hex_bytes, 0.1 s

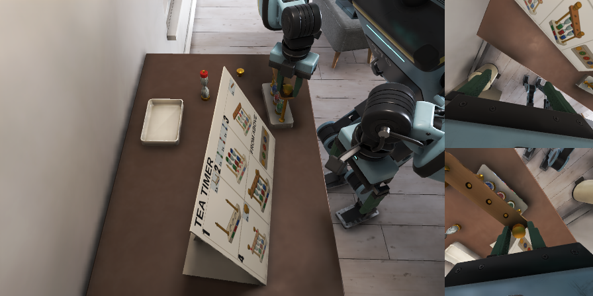R 171 657 685, 0 100 0, 87 0 -49, 36. L 250 602 355, 0 100 0, -33 0 94, 110. Base. Camera 809, -1 80 59, 100 1 0

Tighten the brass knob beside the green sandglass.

7FD7FF7FA7FD8017E9DB5800800800800800800000800800800
